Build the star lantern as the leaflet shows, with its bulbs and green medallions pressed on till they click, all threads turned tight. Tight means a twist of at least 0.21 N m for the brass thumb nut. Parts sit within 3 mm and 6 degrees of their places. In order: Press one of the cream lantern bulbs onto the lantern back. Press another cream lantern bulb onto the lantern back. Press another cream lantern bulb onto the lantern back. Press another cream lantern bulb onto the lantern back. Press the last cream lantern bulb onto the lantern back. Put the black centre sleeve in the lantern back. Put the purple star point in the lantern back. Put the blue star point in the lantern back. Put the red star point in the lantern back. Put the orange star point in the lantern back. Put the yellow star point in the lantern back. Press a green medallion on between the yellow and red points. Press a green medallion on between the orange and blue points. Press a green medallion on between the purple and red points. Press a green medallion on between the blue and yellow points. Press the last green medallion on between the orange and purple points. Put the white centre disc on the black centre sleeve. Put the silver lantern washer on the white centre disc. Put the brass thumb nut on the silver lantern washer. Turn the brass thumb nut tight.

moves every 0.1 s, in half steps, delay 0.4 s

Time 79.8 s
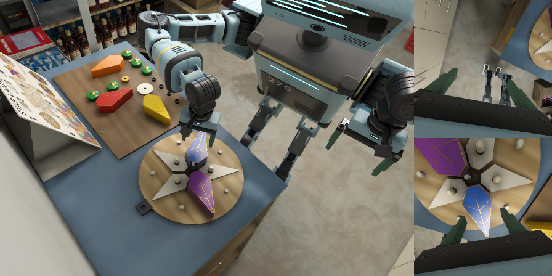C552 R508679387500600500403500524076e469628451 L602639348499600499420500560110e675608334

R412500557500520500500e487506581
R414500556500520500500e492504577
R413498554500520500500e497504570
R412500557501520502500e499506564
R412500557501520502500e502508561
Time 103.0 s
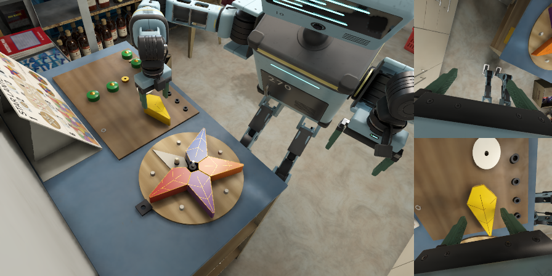C552 R472680426500600500574500567076e465633502 L602638348499600499420500560110e675607334

R503516501e500496500
R505534502
R504542503
R501540502
R500526500
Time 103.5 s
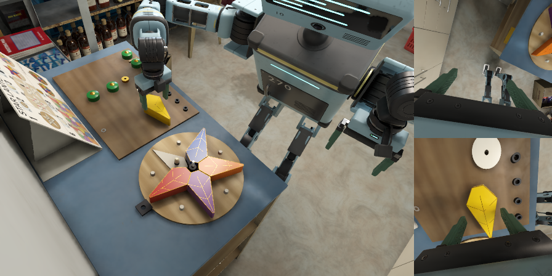C552 R472681426500600500574500567076e465634502 L602638348499600499420500560110e675607334

R500510500
hold
hold
hold
R500500500500500500460
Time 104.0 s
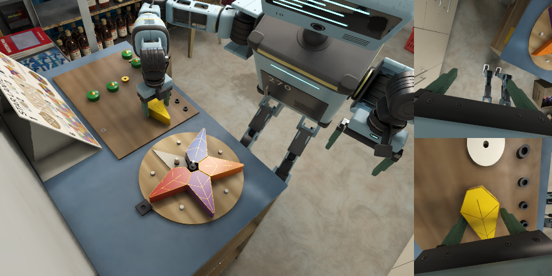C552 R472690426500600500574500567076e465635503 L602638348499600499420500560110e675607334

R500500500500500500460
R500500500500500500460
R500500500500500500460
R500500500500500500490
R500500500500500500490
R500492500500500500490
R500476500
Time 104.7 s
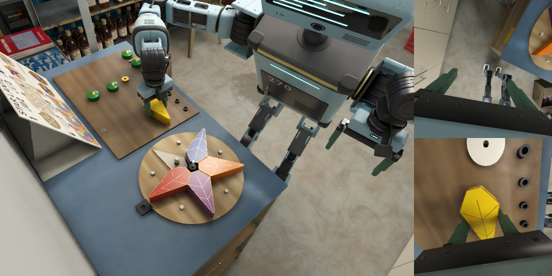C552 R473690426500600500574500567058e465635503 L602638348499600499420500560110e675607334

R503468492500510500500
R508470479502528499500
R511476466502548499500
R514482458501566502500
R515486453501578502500e492488451
R516488450500582500500e494486450
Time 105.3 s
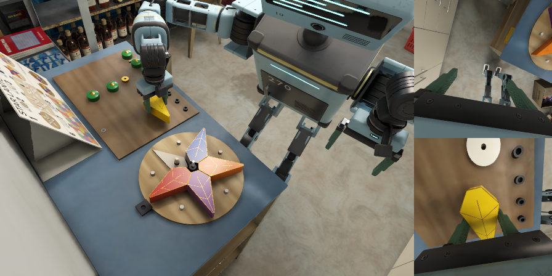C552 R473685425500600500578500562058e465634502 L602638348499600499420500560110e675607334

R516488448500584500500e496488449
R516490448498584501500e499490445
R517490448498586501500
R518490449500586500500
R516490450500584500500
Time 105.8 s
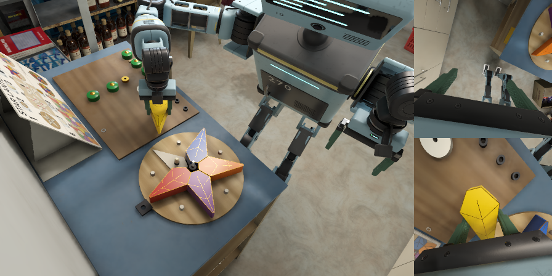C552 R477681413500600500600500501058e463632490 L602638348499600499420500560110e675607334

R516490450500584500500
R516490450500586500500e508486446
R517488448500586500500e509484449
R516488448501584502500e511488448
R516488450501584502500e514488445
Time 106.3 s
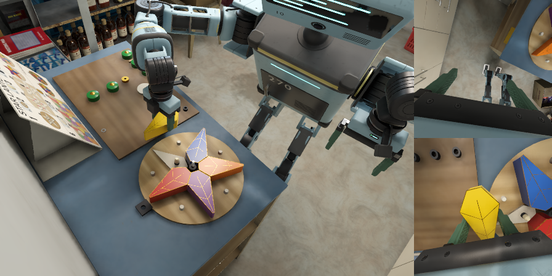C552 R481678400500600500572500430058e463630476 L602638348499600499420500560110e675607334

R516492450500584500500e515488451
R516492450498584501500
R514496456498574501500
R513502461500558500500
R509510472500538500500
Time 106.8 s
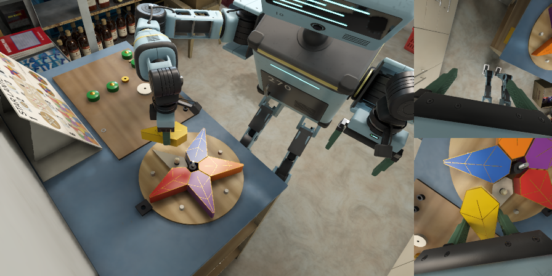C552 R486676386500600501501501400058e466627461 L602638348499600499420500560110e675607334

R503520488
R499520498
R499512503
R501506502500500500500
hold
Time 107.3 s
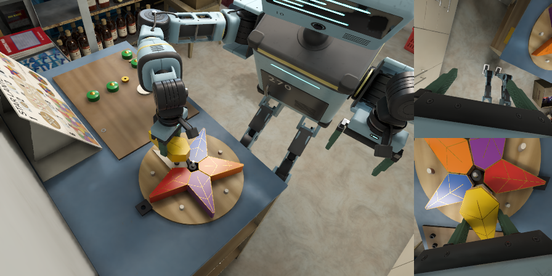C552 R489676376500600500450500413058e470626451 L602638348499600499420500560110e675607334

hold
hold
R496500497
R496504495
R496510497
R500516500
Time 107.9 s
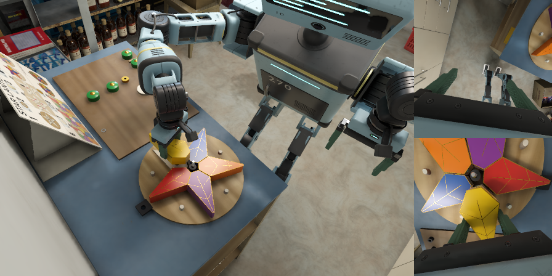C552 R489679376500600500450500414058e469627451 L602638348499600499420500560110e675607334

R502526499
R504534498
R504532498
R504522498
R502510499
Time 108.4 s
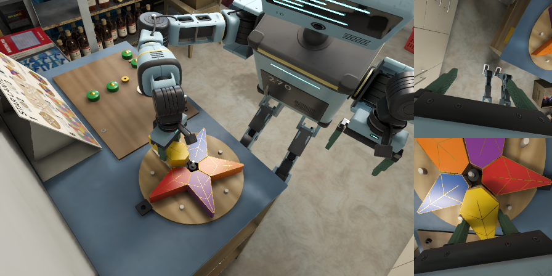C552 R488681375500600500450500413058e469628450 L602638348499600499420500560110e675607334

R502504499
hold
hold
hold
R500500500500502500500
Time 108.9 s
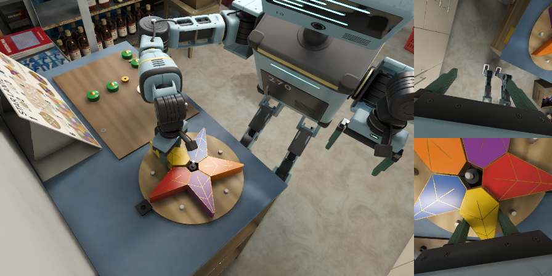C552 R489687375500600500450500413058e469631450 L602638348499600499420500560110e675607334

R498502501
R498504501
R500508500
R500510500
R500512500
R500508500
R500504500
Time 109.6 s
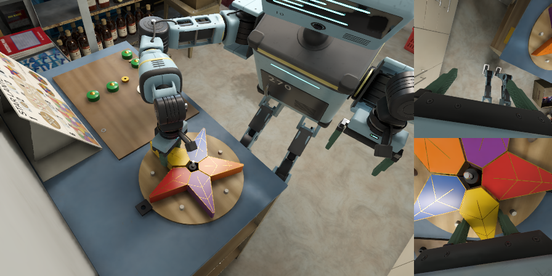C552 R489688375500600500449500414058e469632450 L602638348499600499420500560110e675607334

hold
hold
R500502500500500500510
hold
hold
hold
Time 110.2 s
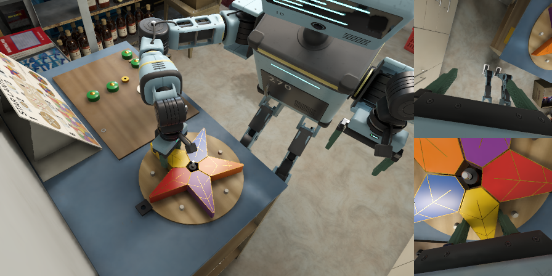C552 R489690375500600500449500414058e469633450 L602638348499600499420500560110e675607334

R500490500
R500476500
R495464504
R489456514500498500500
R474460534500492500500e488478535
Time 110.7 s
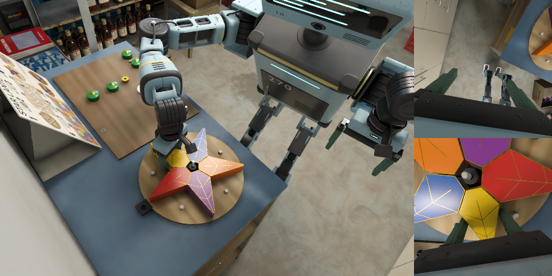C552 R489690375500600500449500414068e469633450 L602638348499600499420500560110e675607334

R455472559500488500500e480480565
R437484583500486500500e475494587
R428488591500482500500
R427496598502480499500
R426492597500482500500
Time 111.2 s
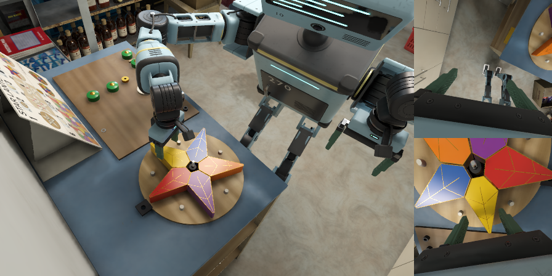C552 R485681380499600500452499412068e468628454 L602639348499600499420500560110e675607334

R425496599500482500500
R425496599502480499500
R424494597502480499500
R424494597500482500500e512504583
R424496597500482500500e515504579
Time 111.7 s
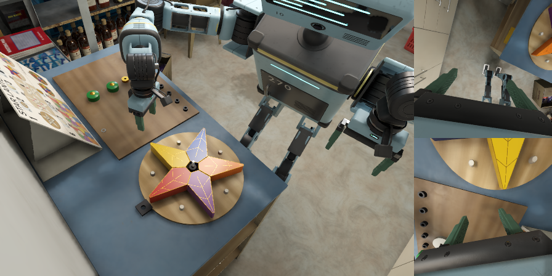C552 R466678405500600499467499406068e463629480 L602638348499600499420500560110e675607334

R425496599500482500500e516506572
R426496597500482500500e518508562
R427494594501480502500e518508553
R435500583501484502500e515506542
R451508565500488500500
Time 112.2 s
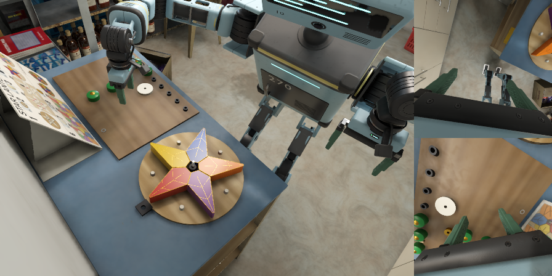C552 R445677431500600499485499401068e465631503 L602639348499600499420500560110e675607334

R470516540
R486522518503498501500
R497518504
R500512500
R500506500
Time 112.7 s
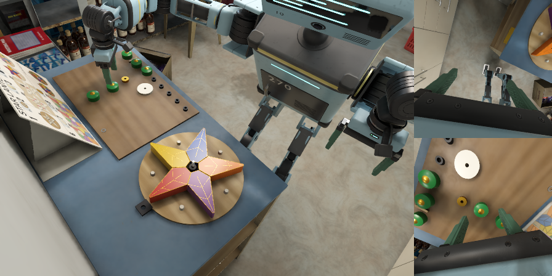C552 R429677452500600499499499400068e470633516 L602638348499600499420500560110e675607334

hold
hold
R499514498500500500490
R498528496
R496538497
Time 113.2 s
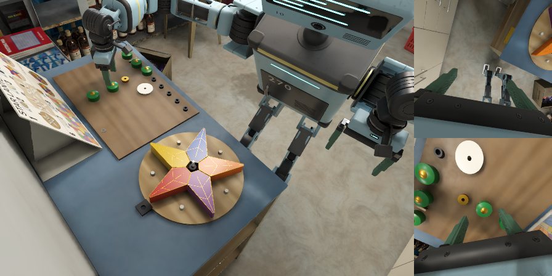C552 R428681454500600500499500400068e470634518 L602638348499600499420500560110e675607334

R496540497
R499538498
R500532500
R500518500
R500506500
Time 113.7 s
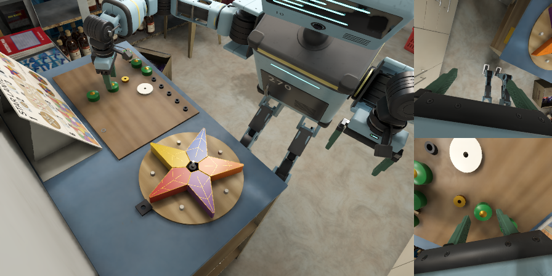C552 R428687453500600500499500400058e470635517 L602638348499600499420500560110e675607334

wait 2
R500500500498500501460
R500500500498500501460
R500500500500500500460
R500500500500500500490
R500492500500500500490
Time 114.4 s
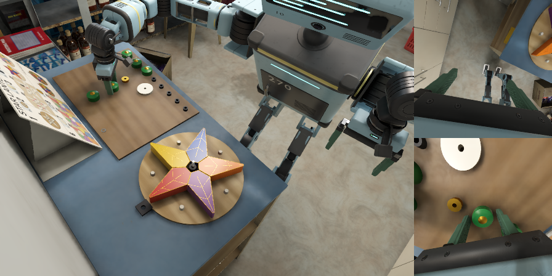C552 R427692453500600500499500400058e470636517 L602638348499600499420500560110e675607334

R500478500500500500490
R506468489
R516470468
R531476439
R545482413e480488448
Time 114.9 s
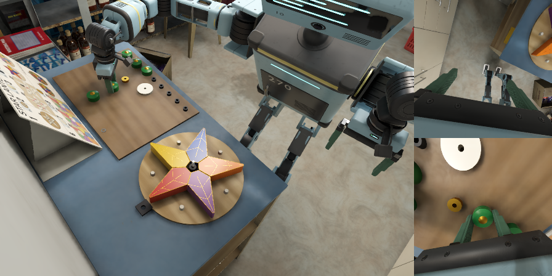C552 R427692453500600500499500400042e470636517 L602638348499600499420500560110e675607334

R554488395e477486431
R559490386e477486423
R561492385
R559488386
R560488388
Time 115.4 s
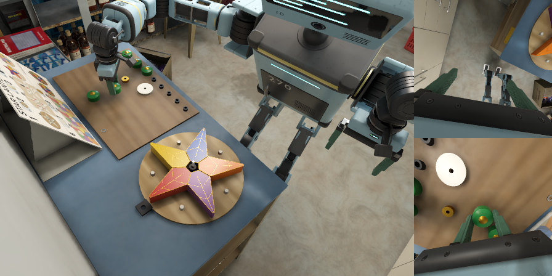C552 R434685441500600500499500400042e467634510 L602638348499600499420500560110e675607334

R560492388
R559492386e503488395
R559490386e512486393
R560488388e520486391
R560490388
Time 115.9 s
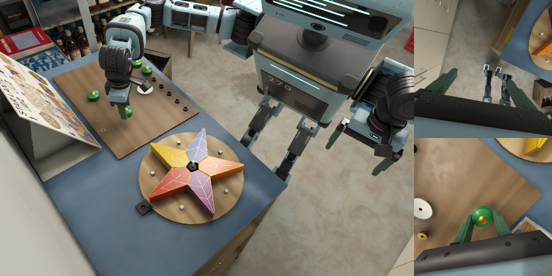C552 R450682411500600500499500400042e463631487 L602638348499600499420500560110e675607334

R559494390
R555500397
R543510418
R527526450
R513534476
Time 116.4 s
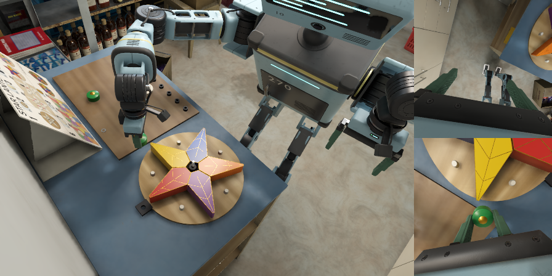C552 R466680380500600500499500400042e467628457 L602638348499600499420500560110e675607334

R503530492
R499520498
R500512500
R500506500
hold
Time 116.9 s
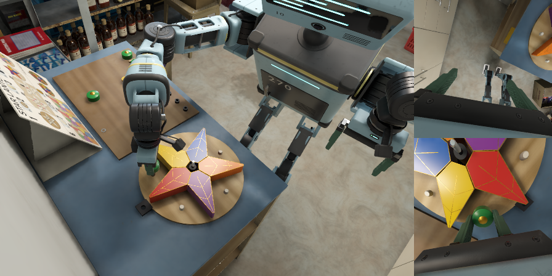C552 R476684362500600500499500400042e475630439 L602638348499600499420500560110e675607334

hold
hold
R500506500501500502500
R500512500
R502516499
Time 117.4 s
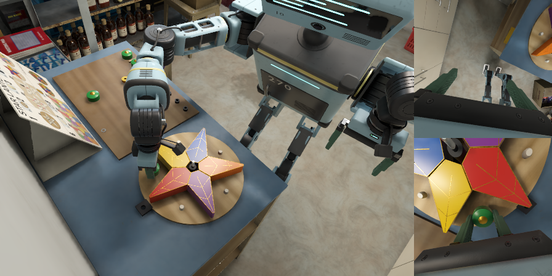C552 R476687362500600500499500400042e475632439 L602638348499600499420500560110e675607334

R499514498
R500514500
R500514500
R498516501
R498516501
R500518500
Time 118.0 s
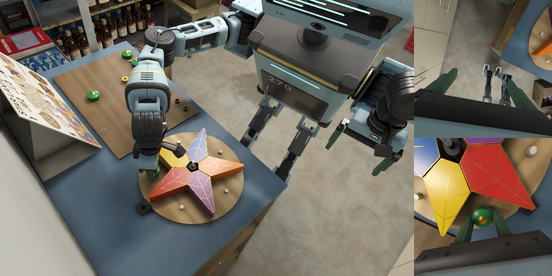C552 R476690362499600500499500400042e475633439 L602638348499600499420500560110e675607334

R500526500
R500528500
R500524500
R501518502
R501510502
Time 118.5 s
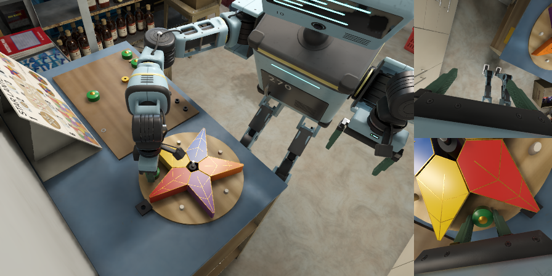C552 R476692362499600499499499400042e475634439 L602638348499600499420500560110e675607334

R500506500
R500502500
hold
hold
R500502500500500500516
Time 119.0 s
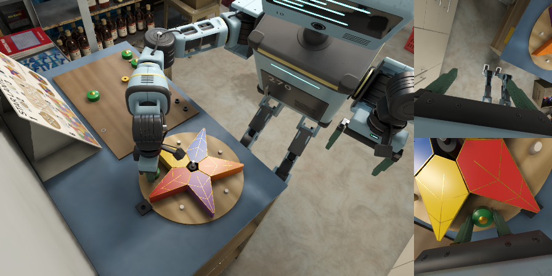C552 R476693362499600499499499400042e475635439 L602639348499600499420500560110e675607334

hold
hold
hold
R500490500
R500476500
R499460503
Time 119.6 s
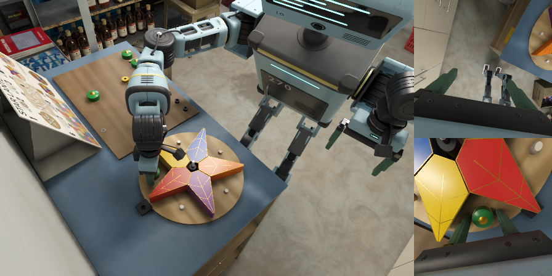C552 R476693362499600499499499400058e475635439 L602638348499600499420500560110e675607334

R496446506
R484444518
R467456542
R446474568e468484564
R428486587e464490583
